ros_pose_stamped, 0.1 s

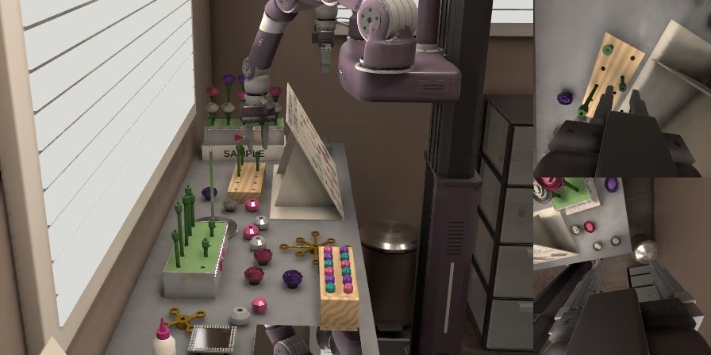R 173 -529 272, 0 0 -100, 0 -100 0, 94. L 371 -168 117, 0 0 -100, -97 -26 0, 32. Base. Camera 236 1750 741, 5 -93 -35, -100 -6 0
right_pose: {position: {x: 0.1734, y: -0.5291, z: 0.2721}, orientation: {x: -1.000, y: 0.000, z: 0.001, w: 0.001}}
right_gripper: {position: 0.0940}
left_pose: {position: {x: 0.3714, y: -0.1677, z: 0.1167}, orientation: {x: -0.794, y: 0.608, z: 0.003, w: 0.000}}
left_gripper: {position: 0.0315}
base: {forward: 0.0000, left: 0.0000, turn_left: 0.000}

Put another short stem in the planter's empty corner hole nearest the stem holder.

right_pose: {position: {x: 0.1737, y: -0.5290, z: 0.2722}, orientation: {x: -1.000, y: 0.000, z: 0.001, w: 0.001}}
left_pose: {position: {x: 0.3721, y: -0.1657, z: 0.0947}, orientation: {x: -0.794, y: 0.608, z: 0.003, w: 0.000}}
